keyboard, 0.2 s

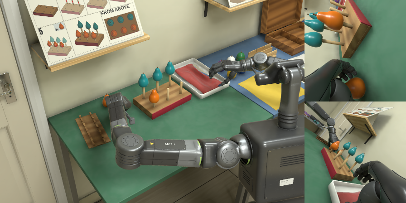R 322 988 1415, -58 82 3, -82 -58 -1, 62, tips 15 8 124, 21 85 125, 4 85 125, -13 86 121, -27 88 109. L -161 1060 1240, -43 85 31, -61 -3 -79, 65, tips 15 -7 125, 21 -87 125, 4 -87 125, -12 -88 122, -28 -88 110. Base. Camera 1083, 0 62 78, 100 0 0

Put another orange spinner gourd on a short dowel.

L> x10 thumb 0 -2 0 index 0 3 0 middle 0 3 0 ring 0 3 0 little 0 2 0
